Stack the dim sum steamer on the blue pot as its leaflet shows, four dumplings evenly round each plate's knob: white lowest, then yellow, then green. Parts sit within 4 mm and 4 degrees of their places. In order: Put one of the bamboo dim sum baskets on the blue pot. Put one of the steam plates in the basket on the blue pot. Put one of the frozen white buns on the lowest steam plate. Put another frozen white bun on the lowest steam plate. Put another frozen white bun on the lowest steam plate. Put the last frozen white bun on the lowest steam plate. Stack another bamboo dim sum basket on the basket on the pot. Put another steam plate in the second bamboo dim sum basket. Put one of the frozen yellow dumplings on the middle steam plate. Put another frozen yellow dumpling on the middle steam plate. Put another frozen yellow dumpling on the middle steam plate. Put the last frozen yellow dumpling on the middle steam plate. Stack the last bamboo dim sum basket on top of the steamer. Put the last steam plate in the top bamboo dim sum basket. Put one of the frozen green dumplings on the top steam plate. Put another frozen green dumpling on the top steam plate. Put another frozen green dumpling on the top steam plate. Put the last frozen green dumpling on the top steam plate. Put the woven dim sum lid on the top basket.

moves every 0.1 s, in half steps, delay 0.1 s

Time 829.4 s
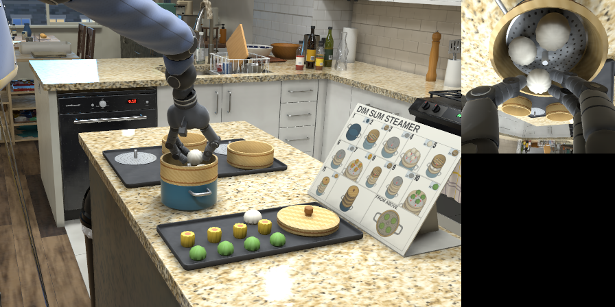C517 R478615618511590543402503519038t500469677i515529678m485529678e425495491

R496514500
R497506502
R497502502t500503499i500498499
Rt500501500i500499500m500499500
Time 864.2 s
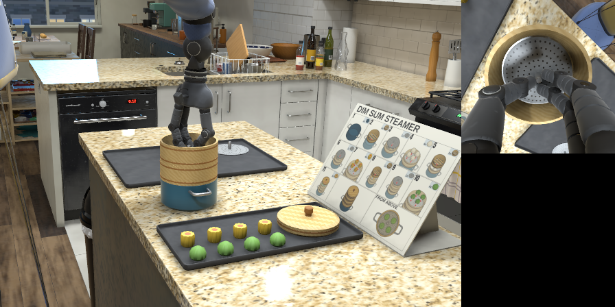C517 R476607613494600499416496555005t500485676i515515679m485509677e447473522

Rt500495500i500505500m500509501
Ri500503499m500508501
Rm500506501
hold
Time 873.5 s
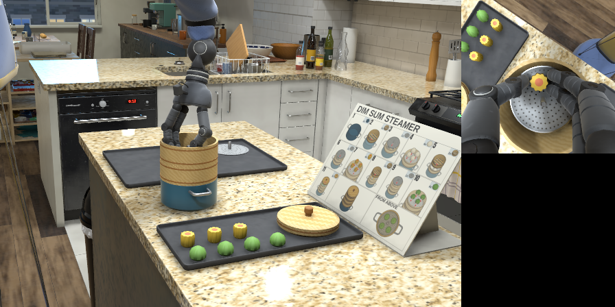C517 R472606602485593467418507557031t500472677i515525678m485526678e456457551

R500452504500502500500e490472494
R501432490501506495500e476458470
R501428467503512489500e462456439
R503450433507520484500
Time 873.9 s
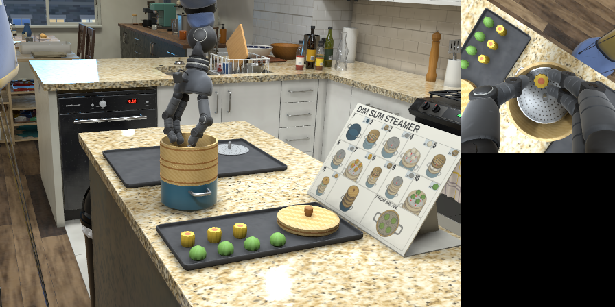C517 R472596601486594468420509559031t500472677i515525678m485526678e453451548

R505482409509524481500
R505508397511526480500
R506518404512528477500e431532371
R504524412512530477500e428534380
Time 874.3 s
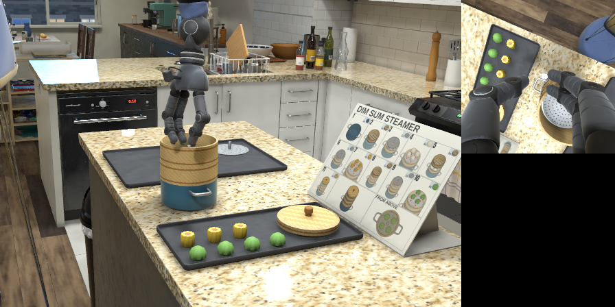C517 R474594582495597478433513573031t500472677i515525678m485526678e441450523

R503528417513528479500e423542385
R501532418514528480500
R503536417514528480500
R503544417517528481500
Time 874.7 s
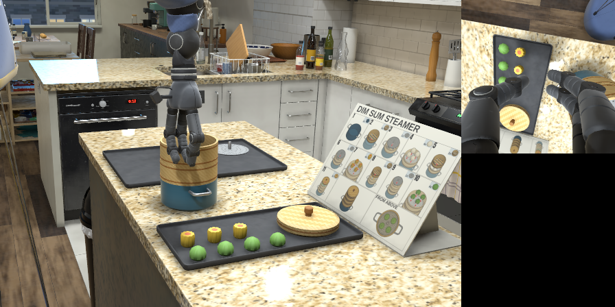C517 R476601564505599487453514587031t500472677i515525678m485526678e425458498

R504552419517530481500e407570404
R504562424517530481500e409570416
R503570433518528483500
R500572452515522486500e425586439
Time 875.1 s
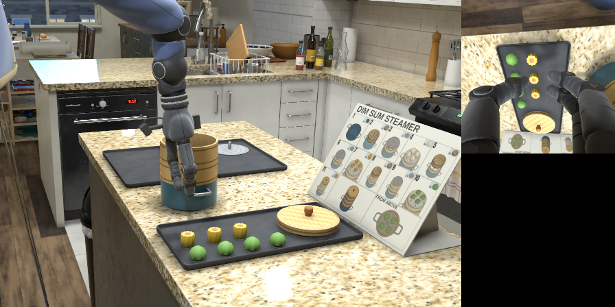C517 R478613547516599497474507596031t500472677i515525678m485526678e407472478

R499568470512518488500e449574460
R499554487507510491500e474554480
R499538498e484538489
R499518503e491528493
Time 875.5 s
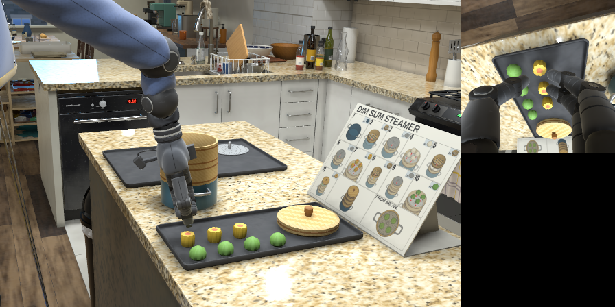C517 R479626541522598502485501599031t500472677i515525678m485526678e397486470

Re493514495
hold
hold
hold
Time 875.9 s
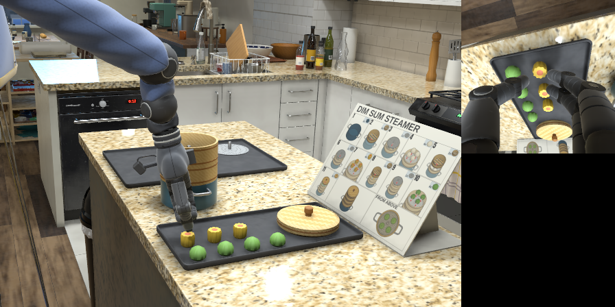C517 R479628541523597503485501599031t500472677i515525678m485526678e396489469

hold
R499514503
R499530503501500502500e503526501
R500538500e500538500
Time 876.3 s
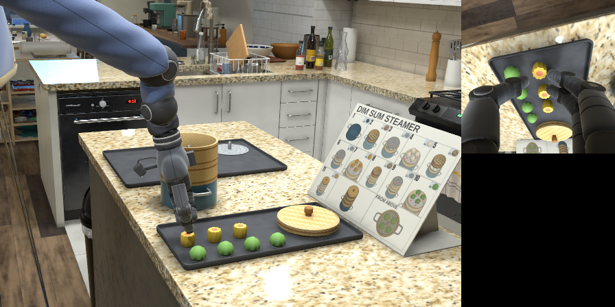C517 R479631541522597503485501599031t500472677i515525678m485526678e397489470

R499538498e497538499
R498528501e501528497
R497518502e499520498
R497508502e498512497
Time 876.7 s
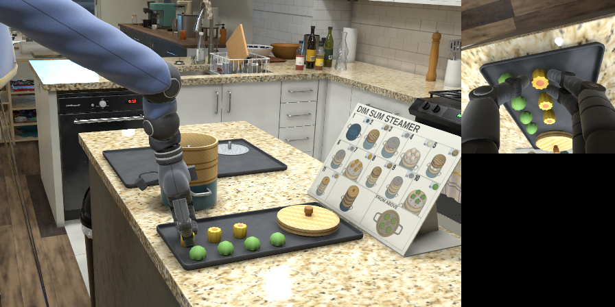C517 R479638541522598503485500599031t500472677i515525678m485526678e397496470

R497502502e499506498
Re499502498
Rt500505500i500496500m500495500
Rt500506500i500495500m500494500
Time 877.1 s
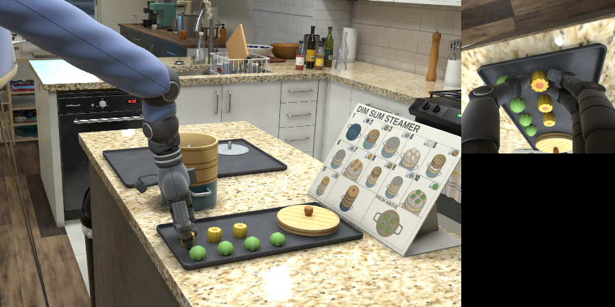C517 R479639541522598503485500599031t500473677i515525678m485526678e397497470

Rt500506500i500495500m500494500
Rt500501500i500499500m500499500
Rt500503498i500498499m500498499
hold
Rt500505499i500496499m500496499
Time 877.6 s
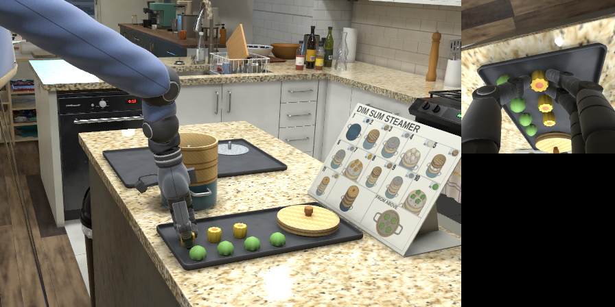C517 R479639541522598503485500599024t500476677i515523678m485522679e397497470

hold
hold
hold
hold
R497476502
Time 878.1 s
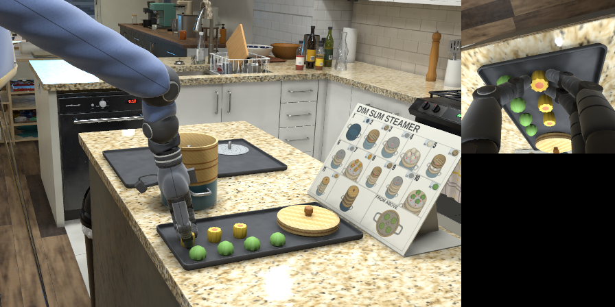C517 R479639541522598503485500599023t500477677i515522678m485522678e397497470

R496450505e476504486
R496424516499504498500e479498487
R498410532498508497500e494486494
R504406554497508495500e517480506
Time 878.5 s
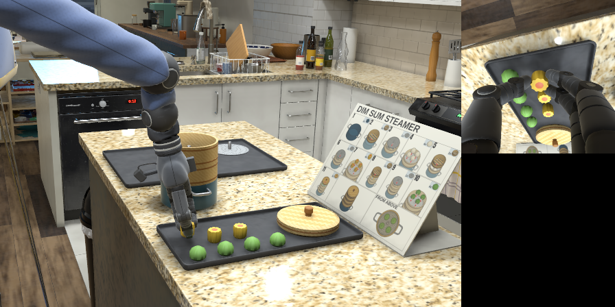C517 R479631542522597503486500599023t500477677i515522678m485522679e393497468

R504412570497510495500e534474519
R504420581497510495500
R505424588495510496500
R503430593496510498500
